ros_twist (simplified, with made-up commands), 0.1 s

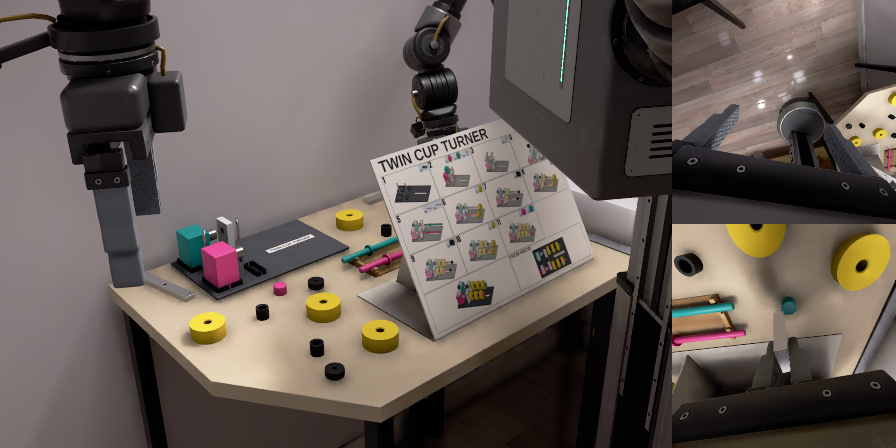R 88 -501 90, -14 26 -96, -80 -60 -4, 14. L 560 333 438, 0 0 -100, 0 -100 0, 110. Camera 466 846 668, -9 -90 -42, -99 12 -4

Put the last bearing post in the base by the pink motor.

right_twist: {linear: {x: 0.269, y: 0.070, z: 0.019}, angular: {x: 0.04, y: -0.13, z: -0.07}}
right_gripper: {position: 0.000}
left_twist: {linear: {x: 0.000, y: -0.001, z: 0.000}, angular: {x: 0.00, y: 0.00, z: 0.00}}
left_gripper: {position: 0.110}
